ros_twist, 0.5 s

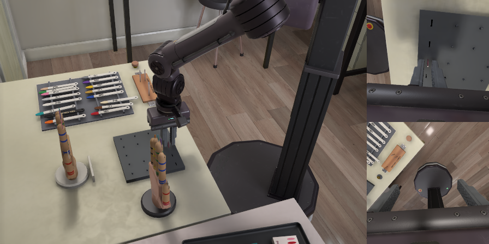R 442 36 1143, 0 0 -100, 0 -100 0, 110. L 250 477 816, 0 0 -100, 75 66 0, 13. Base. Camera -82 1253 1626, 26 -71 -66, -93 -37 3

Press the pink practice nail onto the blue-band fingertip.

right_twist: {linear: {x: 0.000, y: 0.000, z: 0.000}, angular: {x: 0.00, y: 0.00, z: 0.00}}
right_gripper: {position: 0.110}
left_twist: {linear: {x: 0.000, y: 0.000, z: 0.000}, angular: {x: 0.00, y: 0.00, z: 0.00}}
left_gripper: {position: 0.000}
cmd_vel: {linear: {x: 0.000, y: 0.000}, angular: {z: 0.000}}
